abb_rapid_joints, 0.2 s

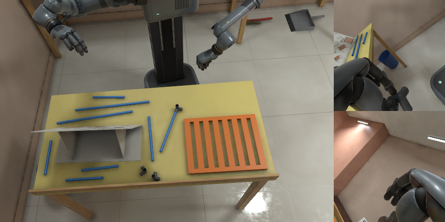R joints -35 55 72 126 126 -58 -29, 396 -444 1223, 62 35 -70, 61 35 71, 31, tips 17 23 123, 26 71 125, 6 71 124, -13 40 67. L joints 13 78 -56 143 69 -39 -37, 301 115 804, 4 -5 -100, 5 100 -5, 2, tips 17 -32 123, 24 -57 124, 6 -45 63, -14 -43 56. Torso joints 652. Base. Camera 1243 -258 2051, -50 7 -86, 25 97 -6
T_ROB_R: MoveAbsJ [-35.2,55.3,72.0,125.8,125.9,-58.1,-29.1], vmax, fine, tool0;
T_ROB_R: g_MoveTo 31.1;
T_ROB_R: Set_thumb [16.9,23.2,123.2];
T_ROB_R: Set_index [25.7,70.9,124.9];
T_ROB_R: Set_middle [5.6,70.7,124.3];
T_ROB_R: Set_ring [-13.1,40.4,67.1];
T_ROB_L: MoveAbsJ [12.8,78.0,-55.5,142.7,69.0,-39.3,-36.5], vmax, fine, tool0;
T_ROB_L: g_MoveTo 1.8;
T_ROB_L: Set_thumb [16.5,-32.2,122.6];
T_ROB_L: Set_index [24.4,-56.5,124.4];
T_ROB_L: Set_middle [5.6,-44.6,63.2];
T_ROB_L: Set_ring [-13.6,-43.0,56.1];
Set_torso [652.2];
Set_base [0.0,0.0,0.0];

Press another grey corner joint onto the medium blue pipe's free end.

T_ROB_R: g_MoveTo 31.2;
T_ROB_R: Set_thumb [17.0,23.8,123.3];
T_ROB_R: Set_index [25.6,71.0,124.9];
T_ROB_R: Set_ring [-13.1,40.4,67.2];
T_ROB_L: MoveAbsJ [12.8,78.1,-53.4,140.9,67.1,-33.3,-40.8], vmax, fine, tool0;
T_ROB_L: g_MoveTo 0.0;
T_ROB_L: Set_thumb [19.9,-46.2,118.4];
T_ROB_L: Set_index [23.5,-42.8,118.9];
T_ROB_L: Set_middle [5.6,-44.6,63.1];
T_ROB_L: Set_ring [-13.4,-42.6,56.4];
